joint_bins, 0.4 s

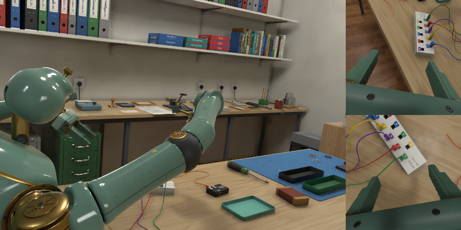R joints 140 12 -93 44 -97 126 -123, 700 -80 132, -17 36 -92, 89 45 1, 80. L joints 118 80 -59 136 -101 66 -1, 551 206 140, 58 -58 -57, -71 -71 0, 80. Torso joints 23. Camera -63 -754 464, 72 67 -19, 69 -72 10

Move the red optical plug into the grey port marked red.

124 169 154 183 140 106 194 185 128 128 128 128 128 128 128 185 128
